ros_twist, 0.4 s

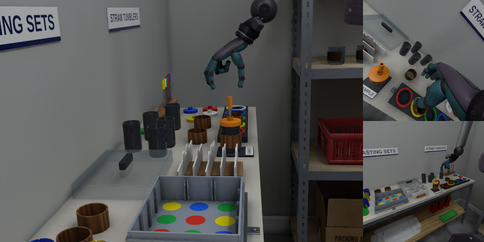R 466 -160 173, -1 0 -100, 97 -24 -1, 66, tips 15 6 124, 24 87 125, 6 87 125, -10 42 65, -22 39 59. Base. Camera 796 1037 385, -15 -96 -25, -98 17 -5

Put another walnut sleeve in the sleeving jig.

twist: {linear: {x: 0.100, y: 0.207, z: 0.046}, angular: {x: 0.02, y: 0.00, z: 0.22}}
gripper: {position: 0.066}
thumb: {thumb_x: 0.000, thumb_y: 0.000, thumb_z: 0.000}
index: {index_x: 0.000, index_y: 0.000, index_z: 0.000}
middle: {middle_x: 0.000, middle_y: 0.000, middle_z: 0.000}
ring: {ring_x: 0.000, ring_y: -0.003, ring_z: 0.002}
little: {little_x: 0.000, little_y: 0.000, little_z: 0.000}
cmd_vel: {linear: {x: 0.000, y: 0.000}, angular: {z: 0.000}}
